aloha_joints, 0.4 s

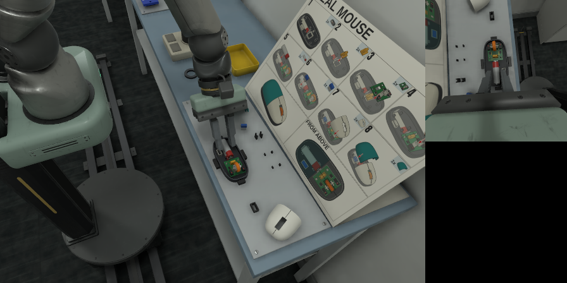R joints 40 26 18 134 -78 35 -42, 368 -255 26, -1 -49 -87, -100 3 0, 20. Torso joints 486. Camera 188 -604 558, 23 55 -80, 92 -38 1
[0.692, 0.449, 0.310, 2.333, -1.355, 0.617, -0.731, 0.18, 0.486]

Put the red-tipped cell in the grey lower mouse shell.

[0.716, 0.417, 0.315, 2.324, -1.303, 0.616, -0.807, 0.18, 0.486]
